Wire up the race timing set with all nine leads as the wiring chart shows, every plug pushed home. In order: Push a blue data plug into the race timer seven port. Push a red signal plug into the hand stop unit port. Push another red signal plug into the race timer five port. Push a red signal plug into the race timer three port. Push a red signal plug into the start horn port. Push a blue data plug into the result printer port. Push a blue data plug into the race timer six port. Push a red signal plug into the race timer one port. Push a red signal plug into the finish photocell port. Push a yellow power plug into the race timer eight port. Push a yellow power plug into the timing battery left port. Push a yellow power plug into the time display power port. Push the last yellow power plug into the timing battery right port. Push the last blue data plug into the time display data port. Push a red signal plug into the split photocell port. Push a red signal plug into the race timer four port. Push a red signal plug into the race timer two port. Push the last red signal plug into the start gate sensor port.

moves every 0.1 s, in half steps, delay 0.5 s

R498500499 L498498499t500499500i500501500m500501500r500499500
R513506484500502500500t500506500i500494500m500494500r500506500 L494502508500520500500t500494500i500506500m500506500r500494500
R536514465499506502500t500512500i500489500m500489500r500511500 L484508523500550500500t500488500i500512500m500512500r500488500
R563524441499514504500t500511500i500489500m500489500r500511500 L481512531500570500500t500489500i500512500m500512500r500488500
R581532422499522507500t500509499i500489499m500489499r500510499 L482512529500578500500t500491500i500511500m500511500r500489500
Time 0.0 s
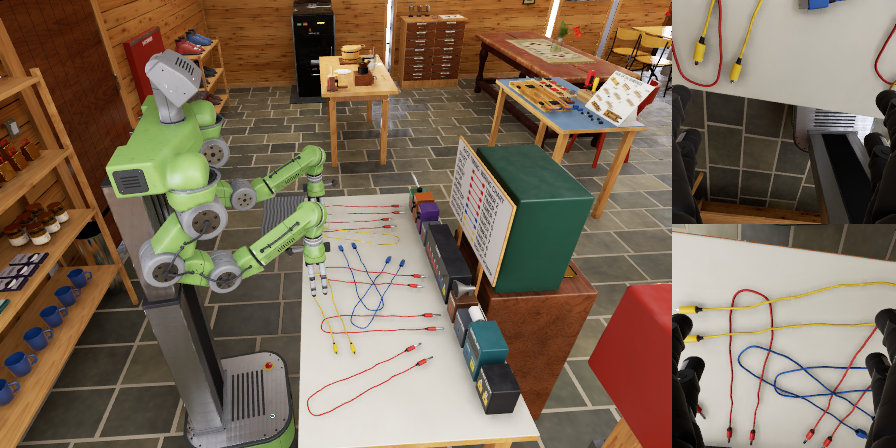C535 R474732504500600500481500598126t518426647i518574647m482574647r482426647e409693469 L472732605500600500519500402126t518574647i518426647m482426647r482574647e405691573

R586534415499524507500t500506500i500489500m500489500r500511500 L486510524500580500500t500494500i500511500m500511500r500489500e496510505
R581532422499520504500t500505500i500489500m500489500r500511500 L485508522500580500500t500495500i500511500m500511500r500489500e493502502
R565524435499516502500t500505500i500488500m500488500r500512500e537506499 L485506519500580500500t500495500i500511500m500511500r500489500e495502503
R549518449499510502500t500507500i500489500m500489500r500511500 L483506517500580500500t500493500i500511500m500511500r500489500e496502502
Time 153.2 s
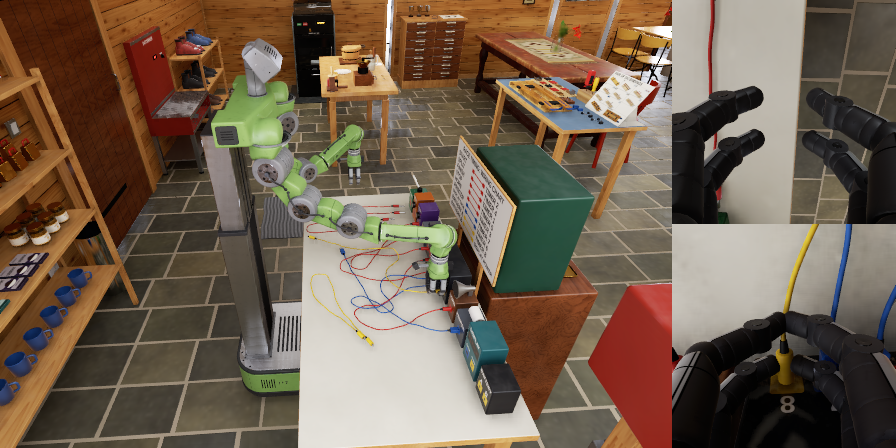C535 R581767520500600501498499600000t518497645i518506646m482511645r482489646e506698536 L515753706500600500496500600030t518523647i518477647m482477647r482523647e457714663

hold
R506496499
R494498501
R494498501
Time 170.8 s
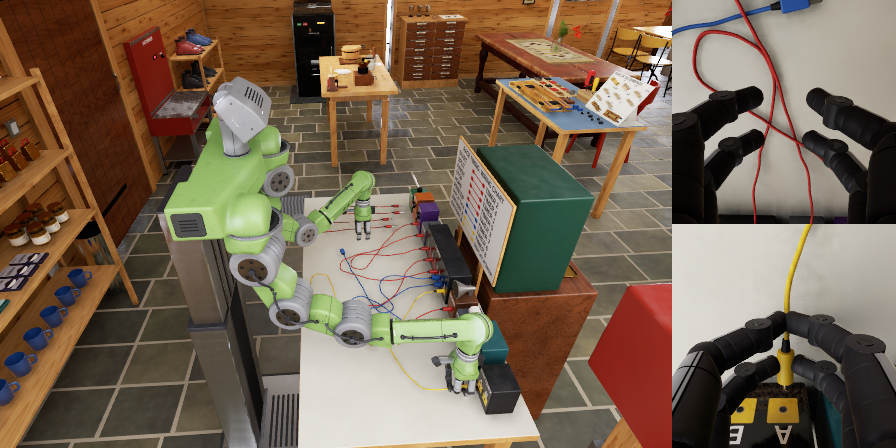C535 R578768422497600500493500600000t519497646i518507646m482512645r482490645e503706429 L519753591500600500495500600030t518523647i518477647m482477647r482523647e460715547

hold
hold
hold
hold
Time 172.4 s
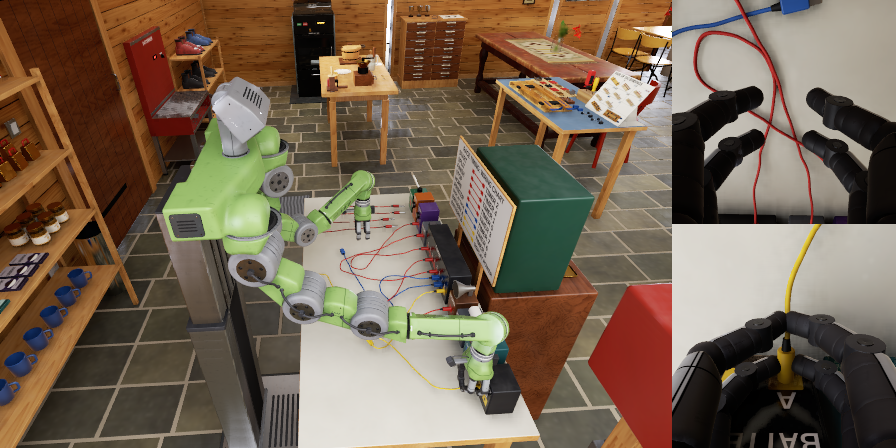C535 R586767421495600500492499600000t519497646i518507646m482512646r482490645e513698429 L518753591500600500495500600030t518523647i518477647m482477647r482523647e460715548

hold
R496496499
hold
hold
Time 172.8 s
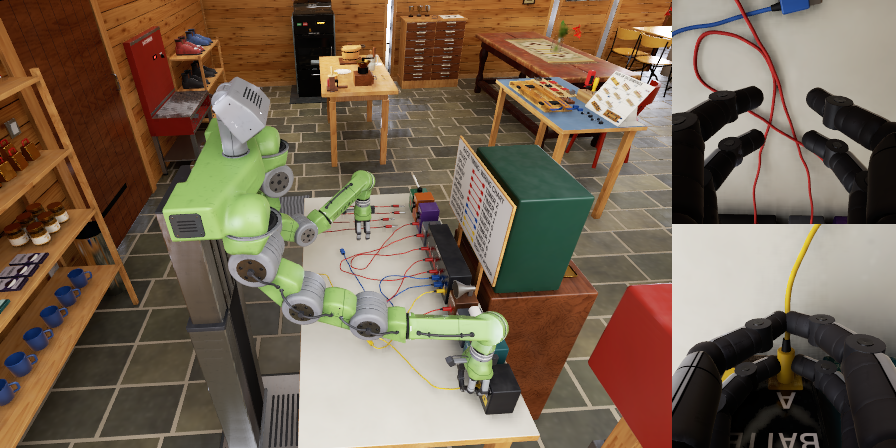C535 R586767421496600500491500600000t519497646i518507646m482512646r482490645e511699429 L519753591500600500495500600030t518523647i518477647m482477647r482523647e460715548

R498496499t500532476i500455463m500455467r500542468
R500496500t500522484i500466476m500465478r500532479
Rt500499496i500492494m500489494r500508495
Rt500482500i500514500m500508500r500490501
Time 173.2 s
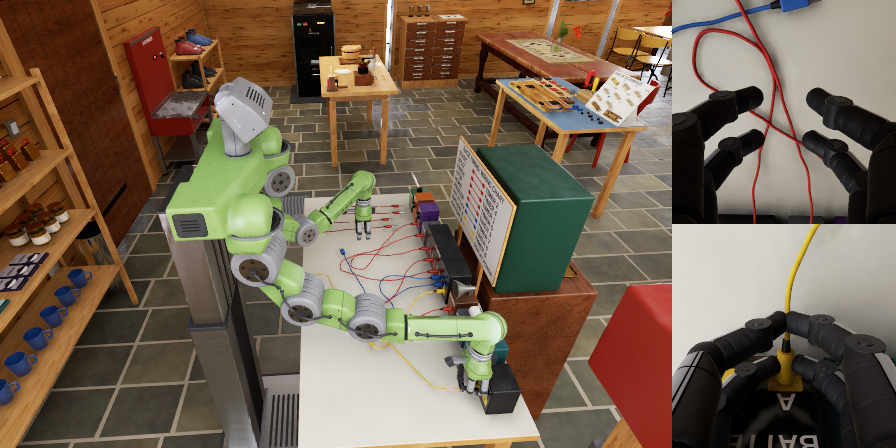C535 R586767421497600500491500600000t519497646i518507646m482512646r482490645e510700429 L519753591500600500495500600030t518523647i518477647m482477647r482523647e460715547

Rt500480501i500519501m500511501r500487502
R500494497t500481503i500522503m500513502r500486502
R498492499t500493501i500512501m500508501r500492501
R496486502t500499500i500503500m500502500r500498500
R485470506t500502500i500498500
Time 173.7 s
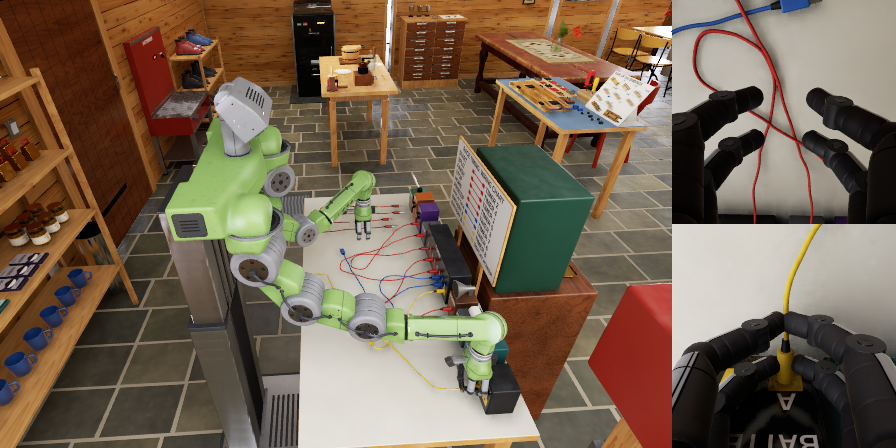C535 R585767421497600500491500600000t519492644i518506644m482513645r482487645e511700429 L519753591500600500495500600030t518523647i518477647m482477647r482523647e460715547

R467456515500502500500
R436458541500514500500r500501500
R406472566499526502500
R389488583500542503500
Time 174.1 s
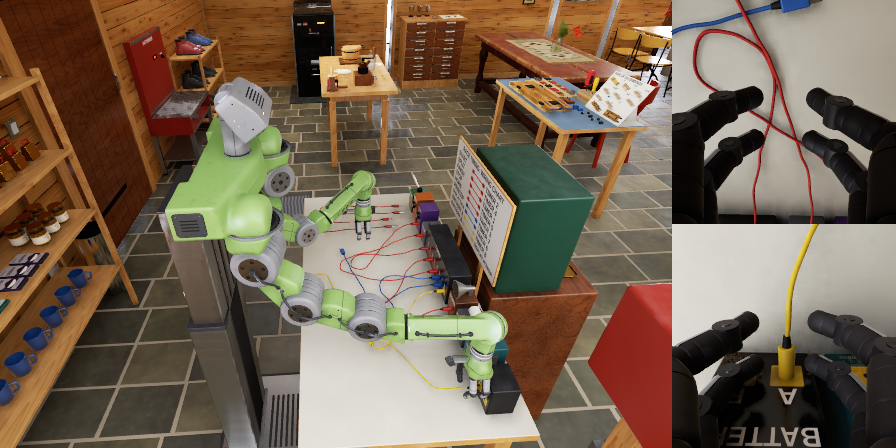C535 R586765421497600500491500600034t519476647i518525646m482524647r482476647e510700429 L519753591500600500495500600030t518523647i518477647m482477647r482523647e460715547

R389498587500554503500
R390506589502564504500
R393508586502568504500
R395506582503568503500
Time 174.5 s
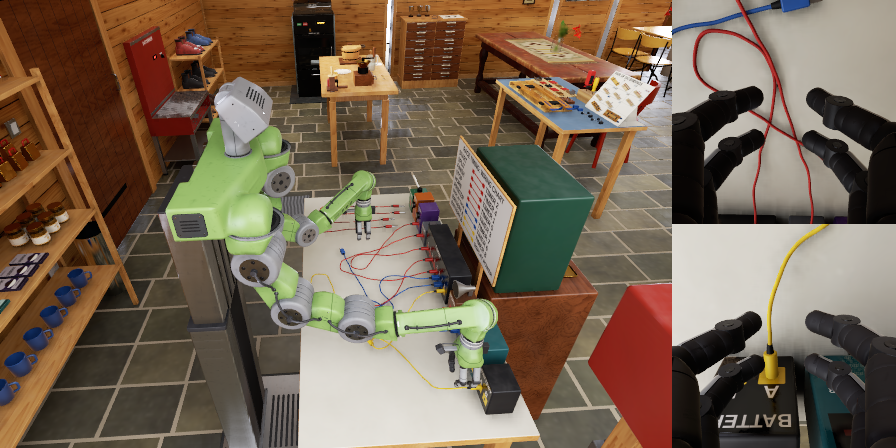C535 R577758427498600500498500600031t519477647i518523646m482524647r482476647e504703431 L519753591499600500495500600030t518523647i518477647m482477647r482523647e460715547

R395506582503568503500e416518512 Le502502501
R393506586502566504500
R390508586502562504500
R399516578503552503500
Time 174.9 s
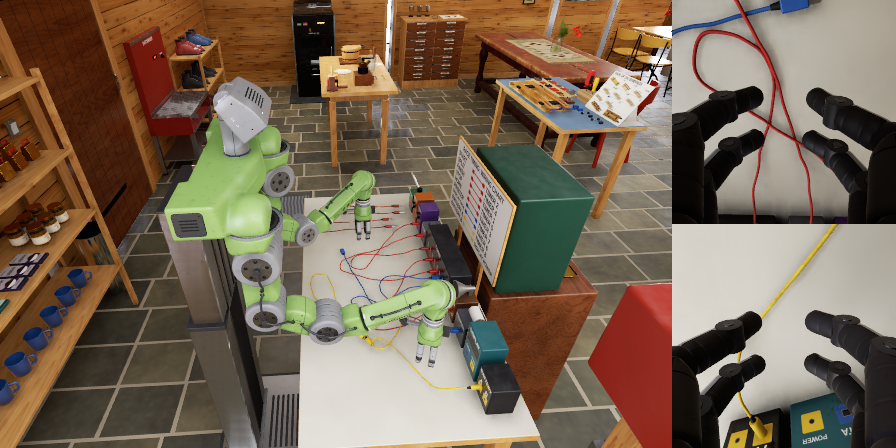C535 R552758447498600501542500591030t519477647i518523646m482524647r482477647e479715439 L519753591500600500495500600030t518523647i518477647m482477647r482523647e460715548

R413522566503538503500
R441534545503524503500
R467540525502512501500
R488528508
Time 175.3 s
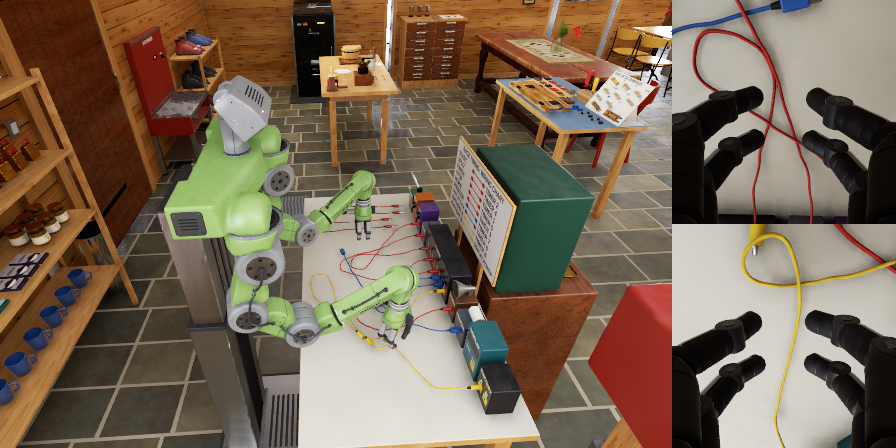C535 R531759465498600503578499562030t519477647i518523646m482524647r482477647e462720440 L519753591500600500495500600030t518523647i518477647m482477647r482523647e460715548

R494512501
R497500500502500501500
hold
hold
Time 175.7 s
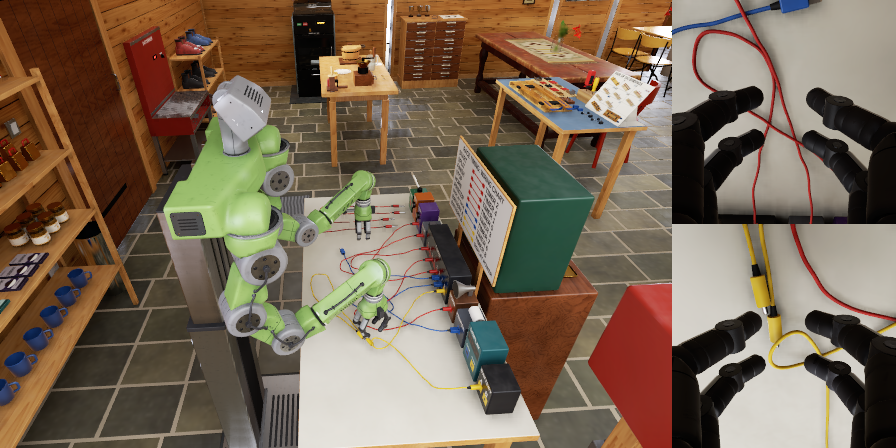C535 R518764475499600504589499546030t519477647i518523646m482524647r482477647e454725439 L519753591500600500495500600030t518523647i518477647m482477647r482523647e460715548

R477500520502496501500t500503500i500498500m500497500r500503500
R453500542503492503500t500509500i500492500m500492500r500508500
R439500556509484505500t500504499i500496499m500495499r500505499
R437500559512476507500t500515494i500479492m500479492r500521492
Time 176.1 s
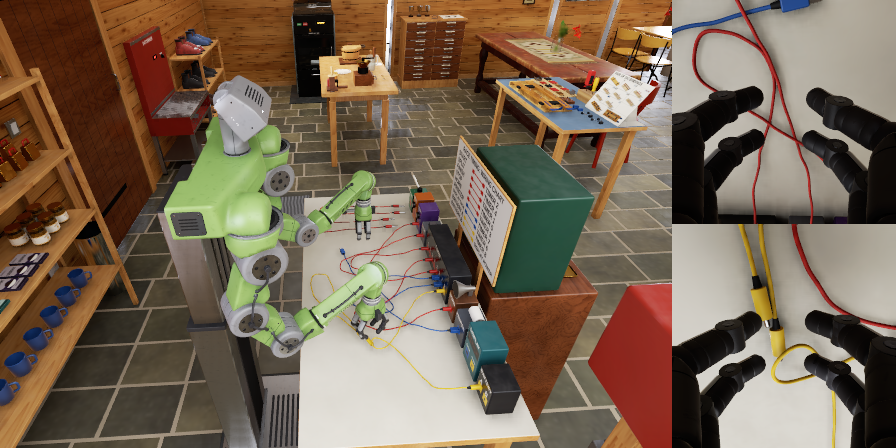C535 R517767476498600505589500545030t519477647i518523646m482524647r482477647e453726439 L519753591500600500495500600030t518523647i518477647m482477647r482523647e460715548

R435500561514472511500t500503500i500497500m500497500r500503500
R437500559514472511500i500499502m500499502r500501502
R443502552509480508500t500496502i500504503m500504503r500496503
R455502540506490505500t500513494i500481491m500480491r500520491
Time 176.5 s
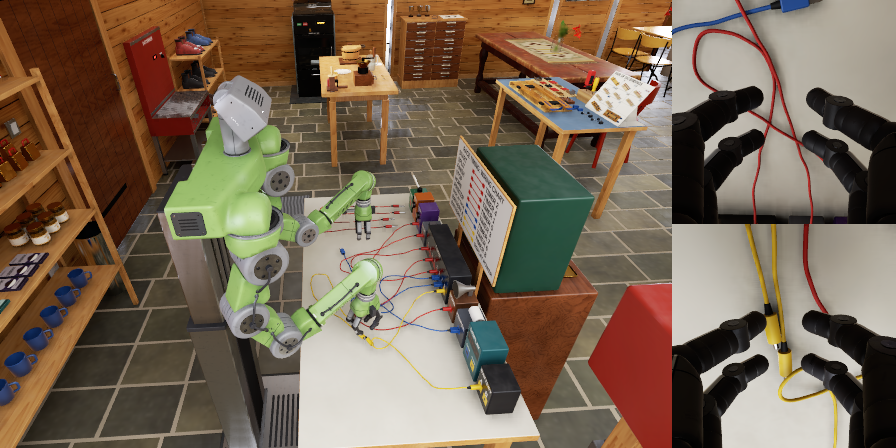C535 R512767482497600506587500549021t519482647i518519647m482519647r482481647e452727438 L519753591500600500495500600030t518523647i518477647m482477647r482523647e460715548

R474500523503496503500t500501500i500499500m500499500r500501500
Rt500507498i500490496m500490496r500510496
Rt500495503i500507504m500506503r500493503
hold
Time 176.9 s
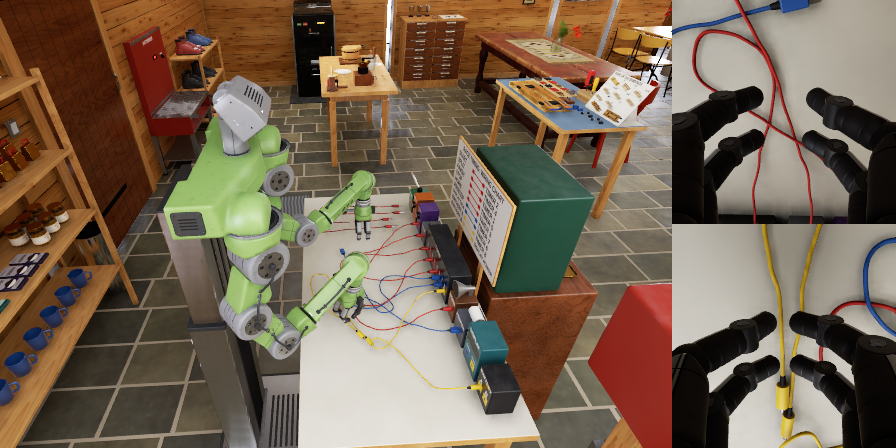C535 R499767495488598513576500565010t519487646i518513646m482513646r482488646e450728438 L519753591500600500495500600030t518523647i518477647m482477647r482523647e460715548

R498502499
R498510499r500497501
R497520497
R497526497
